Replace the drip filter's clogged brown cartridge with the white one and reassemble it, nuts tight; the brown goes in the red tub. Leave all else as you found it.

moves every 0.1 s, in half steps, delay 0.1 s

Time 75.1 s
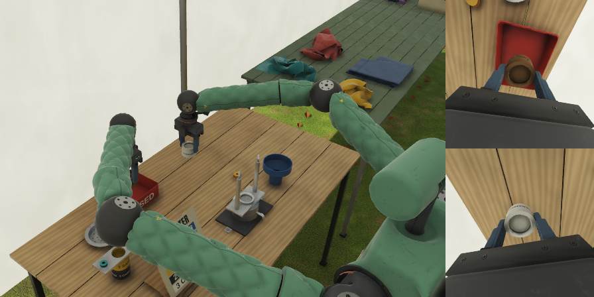C536 R483769616500600501581501441057e610689600 L429763563500600500419500559057e452691438

R566462417e547474512
R567462415e546478512
R567462415e543478508
R567464415e539480506
R567462415497500501500e540478504
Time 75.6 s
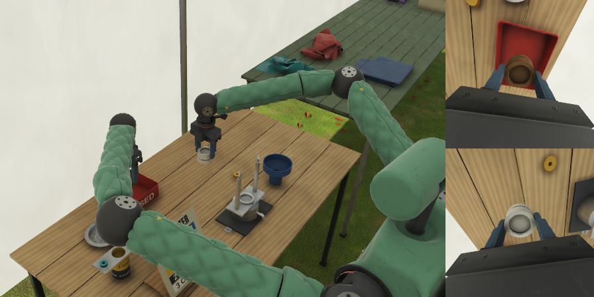C536 R498761596500600501581501441057e623681603 L429763563500600500419500559057e452691438

R567460415e538478504
R569462416498500499500e535480502
R567464415e529482501
R567462415e530482499
R568464413e528482498
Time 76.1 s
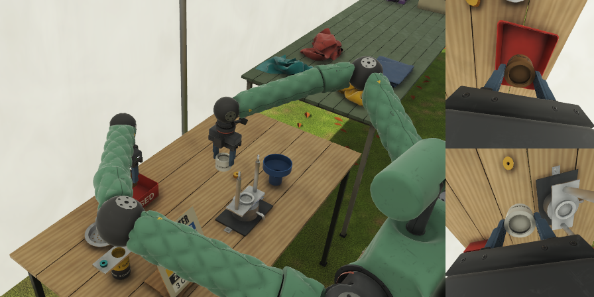C536 R516751572500600500581501441057e639671603 L429763563500600500419500559057e452691439

R568470413e523486498
R563492419e517494502
R554518431e507506504
R538546450e494522508
R524562470e484530510
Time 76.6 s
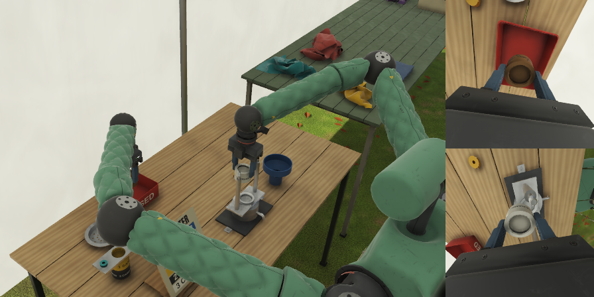C536 R532750553500600500581501441057e645669603 L429763563500600500419500559057e452691439

R513556484e482528509
R505534494
R502516496
R501508498
hold
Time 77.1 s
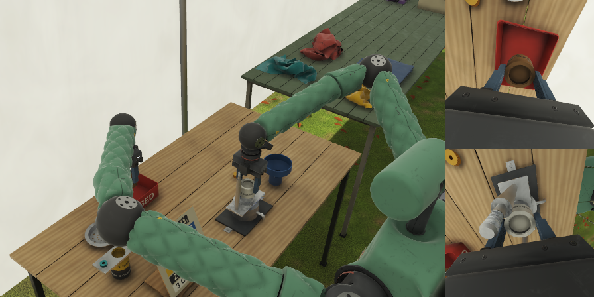C536 R534761550500600500581500441057e643672604 L429763563500600500419500559057e452691439

hold
R503498499
hold
hold
hold
